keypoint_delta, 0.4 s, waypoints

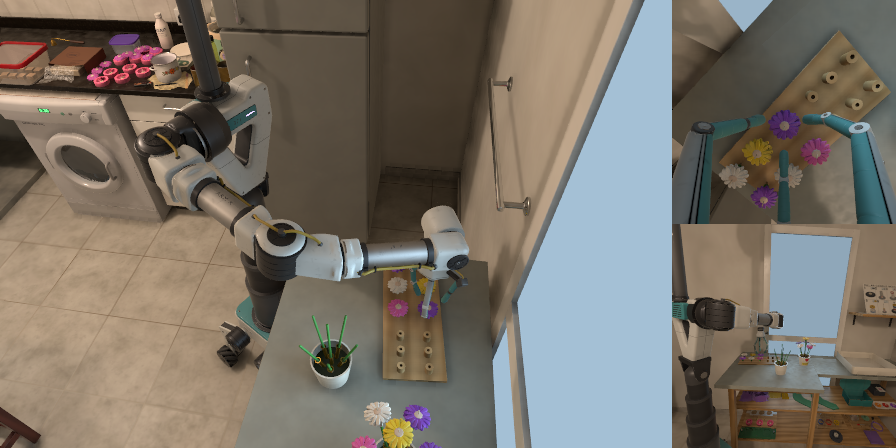R 197 1047 691, 0 100 0, -99 0 -15, 65, tips 0 -39 200, 34 19 200, -33 19 200. Base. Camera 1127, -4 73 68, 100 5 0

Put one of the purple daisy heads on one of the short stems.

R501528500504499501495499500t500500500i500500500m500500500 B500500500
